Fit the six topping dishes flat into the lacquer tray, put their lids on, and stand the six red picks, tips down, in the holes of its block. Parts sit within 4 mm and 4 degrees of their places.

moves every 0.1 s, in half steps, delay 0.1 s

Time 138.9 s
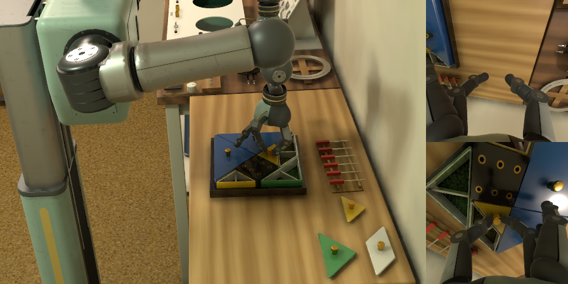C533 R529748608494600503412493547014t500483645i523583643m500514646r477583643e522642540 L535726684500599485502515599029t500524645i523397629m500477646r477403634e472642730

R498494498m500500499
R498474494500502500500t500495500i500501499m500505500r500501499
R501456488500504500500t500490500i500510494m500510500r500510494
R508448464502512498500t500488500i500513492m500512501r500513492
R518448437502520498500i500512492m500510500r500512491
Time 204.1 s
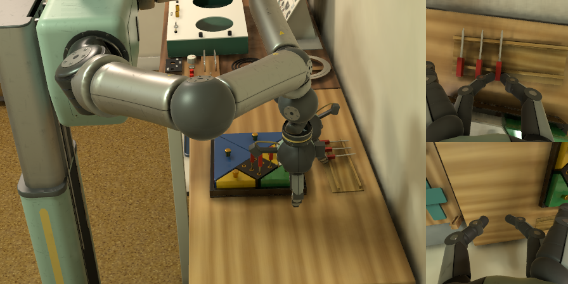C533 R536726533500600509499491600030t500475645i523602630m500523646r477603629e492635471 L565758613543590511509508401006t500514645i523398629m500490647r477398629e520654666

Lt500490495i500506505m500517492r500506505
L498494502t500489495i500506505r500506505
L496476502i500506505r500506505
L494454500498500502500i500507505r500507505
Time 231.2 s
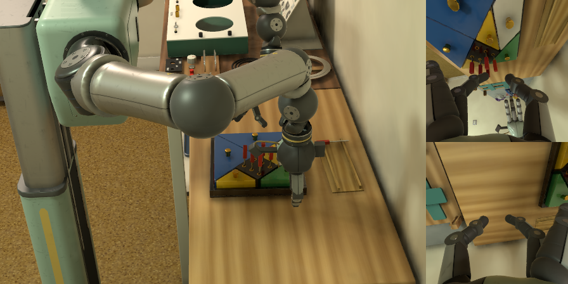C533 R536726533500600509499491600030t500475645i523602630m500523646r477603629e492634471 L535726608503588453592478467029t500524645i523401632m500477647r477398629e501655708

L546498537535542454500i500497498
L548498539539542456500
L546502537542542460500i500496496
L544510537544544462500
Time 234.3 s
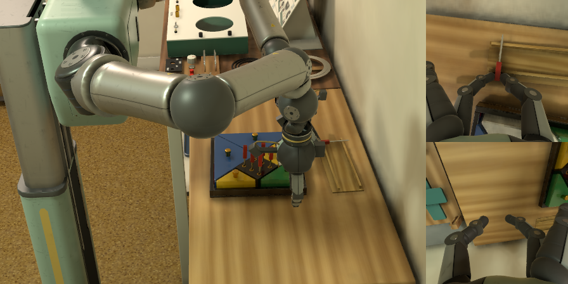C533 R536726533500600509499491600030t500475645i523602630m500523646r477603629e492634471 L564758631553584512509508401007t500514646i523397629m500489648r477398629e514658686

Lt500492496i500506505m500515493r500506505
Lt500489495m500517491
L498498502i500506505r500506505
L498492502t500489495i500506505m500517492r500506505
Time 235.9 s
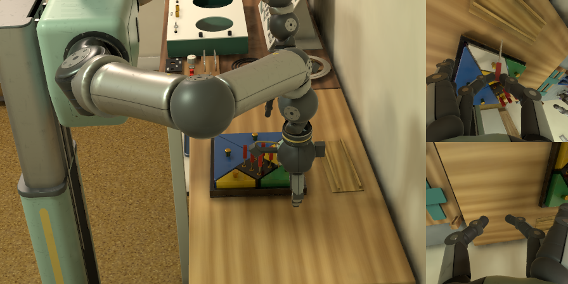C533 R536726533500600509499491600030t500475645i523602630m500523646r477603629e491635471 L541731620498590456543461418004t500512645i523421645m500490647r477415642e498654712

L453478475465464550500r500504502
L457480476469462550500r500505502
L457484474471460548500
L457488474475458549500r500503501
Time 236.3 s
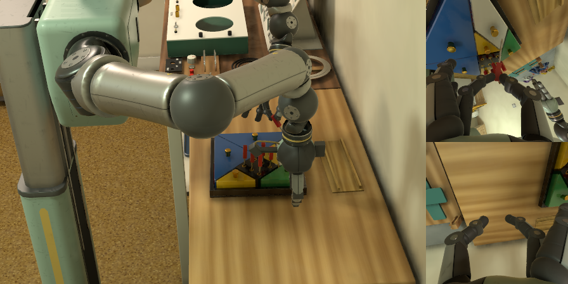C533 R536726533500600509499491600030t500475645i523602630m500523646r477603629e491635471 L531726614484571432577466446004t500512645i523422645m500490647r477420644e490663719

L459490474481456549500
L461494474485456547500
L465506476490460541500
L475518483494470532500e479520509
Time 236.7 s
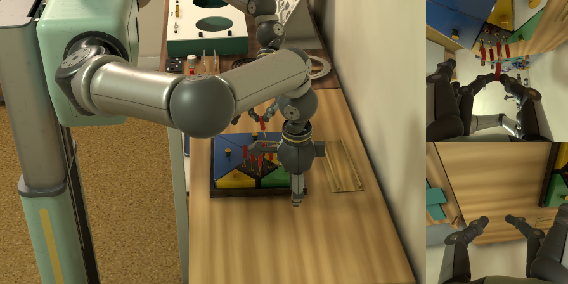C533 R536726533500600509499491600030t500475645i523602630m500523646r477603629e492635471 L523724608487556418597492479004t500512645i523422645m500490647r477421644e481672724

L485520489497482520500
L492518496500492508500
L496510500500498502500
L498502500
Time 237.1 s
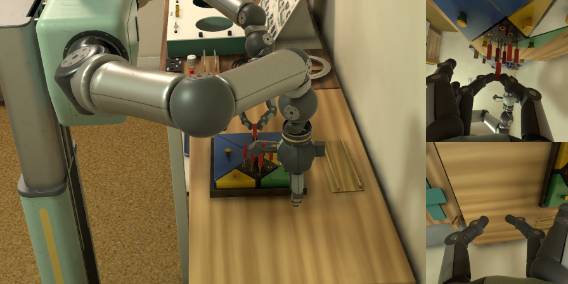C533 R536726533500600509499491600030t500475645i523602630m500523646r477603629e492634471 L521729606490553416599505491004t500512645i523422645m500490647r477421644e480673725

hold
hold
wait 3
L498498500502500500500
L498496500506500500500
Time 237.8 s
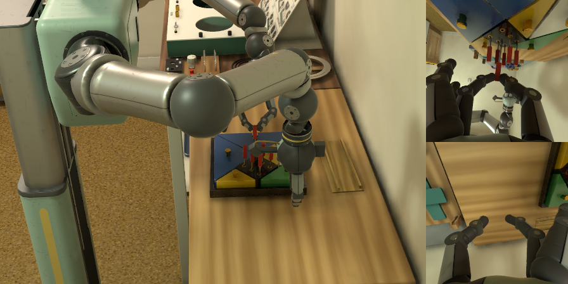C533 R536726533500600509499491600030t500475645i523602630m500523646r477603629e492634471 L521729606490553416599505491004t500512645i523422645m500490647r477421644e480673724

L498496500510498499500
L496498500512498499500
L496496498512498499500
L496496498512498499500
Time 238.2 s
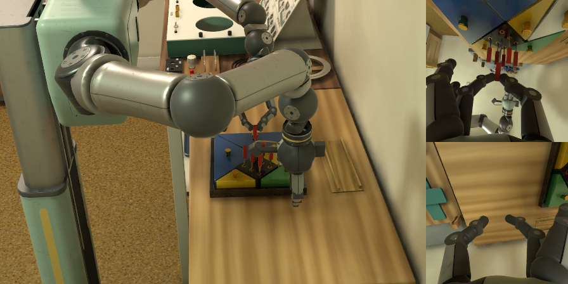C533 R536726533500600509499491600030t500475645i523602630m500523646r477603629e492634471 L520729606491559420600505492004t500512645i523422645m500490647r477421644e482672723

L498498500512500499500
L498502500510500501500
L496508498
L496514500
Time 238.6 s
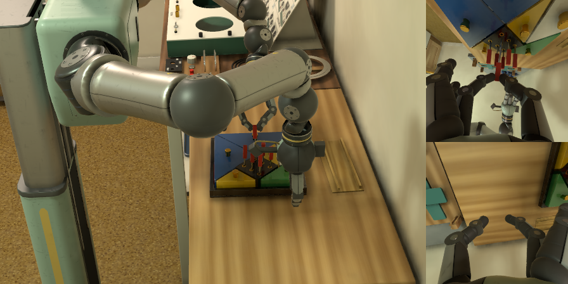C533 R536726533500600509499491600030t500475645i523602630m500523646r477603629e492634471 L520729605491565424600505493004t500512645i523422645m500490647r477421644e484671722

L498520500
L498522500
L498522500
L500522500
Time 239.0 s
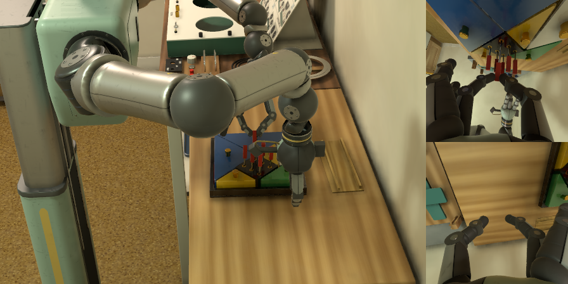C533 R536726533500600509499491600030t500475645i523602630m500523646r477603629e492634471 L520733605491565424600505493004t500512645i523422645m500490647r477421644e484673722

L500522500
L502520502500500502500
L502512502
L500504500
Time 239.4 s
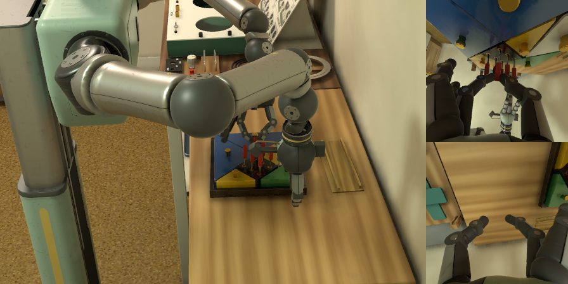C533 R536726533500600509499491600030t500475645i523602630m500523646r477603629e492634471 L521738606490565424600506493004t500512645i523422645m500490647r477421644e485675721

hold
hold
hold
L498502502t500495498m500509497
Lt500499500m500501500
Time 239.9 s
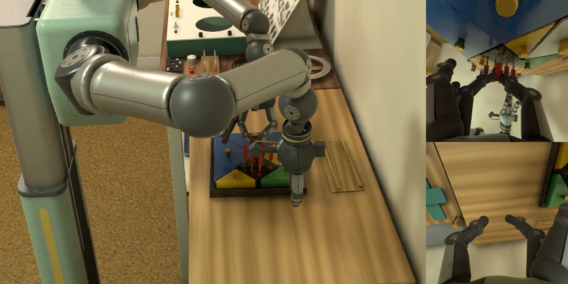C533 R536726533500600509499491600030t500475645i523602630m500523646r477603629e492634471 L521739606490565424600506493005t500513645i523422645m500490647r477421644e485675721

Lt500501500m500499500
L498502500
Lt500501500m500500499
Lt500502500m500500499
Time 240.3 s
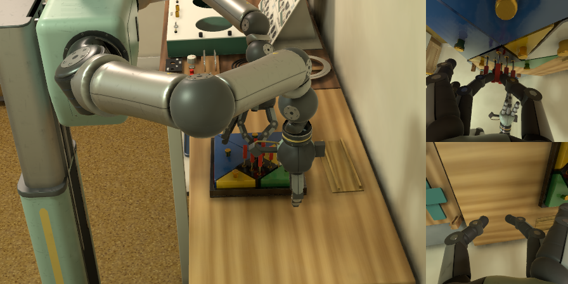C533 R536726533500600509499491600030t500475645i523602630m500523646r477603629e492634471 L521739606490565424600506493008t500514645i523422645m500488647r477421644e485675721

Lt500505500i500498499m500495500r500498499
L498498502t500510499i500488494m500490499r500488494
L500494506t500511500i500483491m500488500r500486492
L500486508t500512500i500484490m500488500r500486492
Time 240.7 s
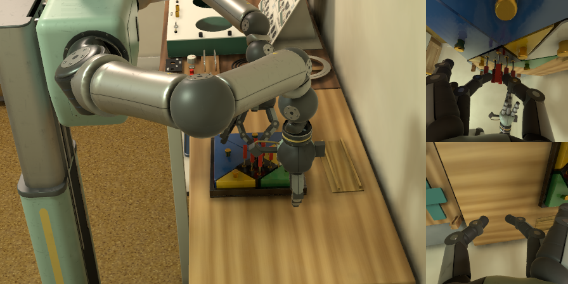C533 R536726533500600509499491600030t500475645i523602630m500523646r477603629e492634471 L521739606490565424600506493024t500522645i523412640m500480646r477412640e485675721

L498466508t500512500i500488491m500489500r500487491
L497448514t500508500i500493494r500490492
L496446534t500504500i500491493
L495456556r500496496
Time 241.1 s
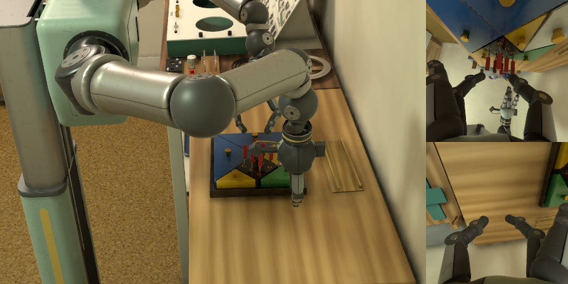C533 R536726533500600509499491600030t500475645i523602630m500523646r477603629e492634471 L521730610491565424600506493044t500532645i523402633m500470646r477401632e481670724

L496474576i500496496
L497490588e448472533
L497498594
L497500592
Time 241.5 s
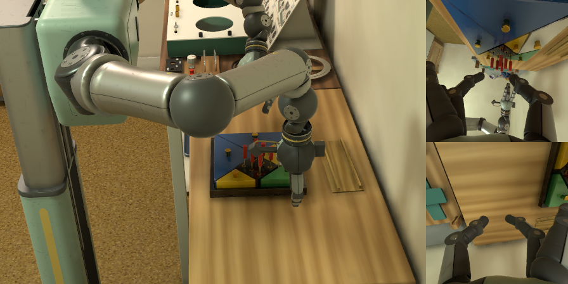C533 R536726533500600509499491600030t500475645i523602630m500523646r477603629e492634471 L521726629491565424600506493045t500532645i523398629m500469646r477401632e469664732

L497500592
L497498594
L497498594
L497500590
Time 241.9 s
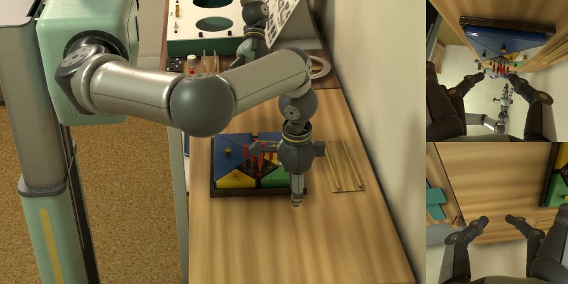C533 R536726533500600509499491600030t500475645i523602630m500523646r477603629e492634471 L520726650491564424600506493045t500532645i523398629m500469646r477401632e458661736

L497500582
L496500566
L496498540
L497498518
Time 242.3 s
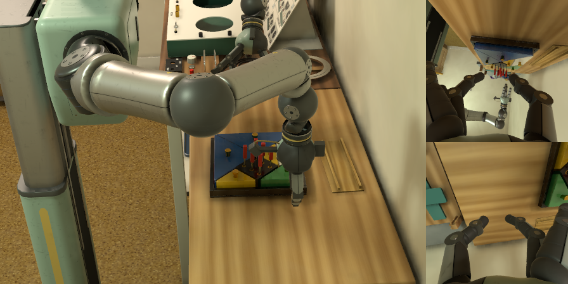C533 R536726533500600509499491600030t500475645i523602630m500523646r477603629e492634471 L519726664490564424600507493045t500532645i523398629m500469646r477401632e454660738

hold
hold
hold
hold
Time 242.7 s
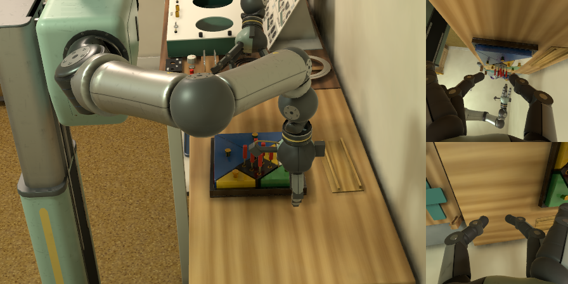C533 R536726533500600509499491600030t500475645i523602630m500523646r477603629e492634471 L519726665490564424600507493045t500532645i523398629m500469646r477401632e454660738

hold
hold
hold
hold
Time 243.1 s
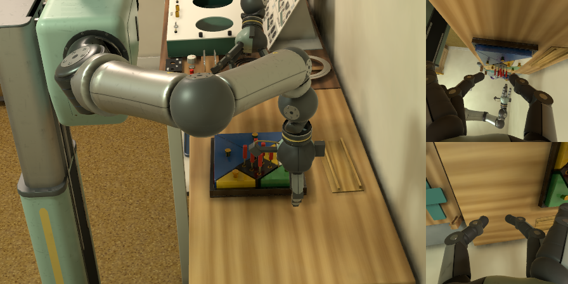C533 R536726533500600509499491600030t500475645i523602630m500523646r477603629e492634471 L519726665490564424600507493045t500532645i523398629m500469646r477401632e454660738

hold
hold
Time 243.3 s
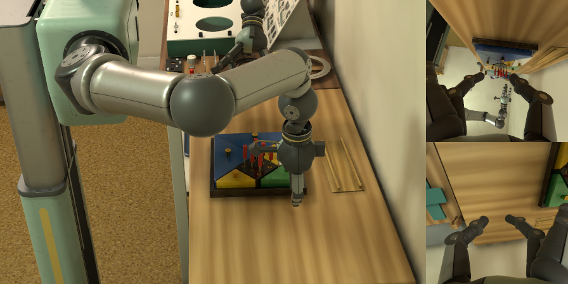C533 R536726533500600509499491600030t500475645i523602630m500523646r477603629e492634471 L519726665490564424600507493045t500532645i523398629m500469646r477401632e454660738

hold
hold
hold
hold
L498498498
done
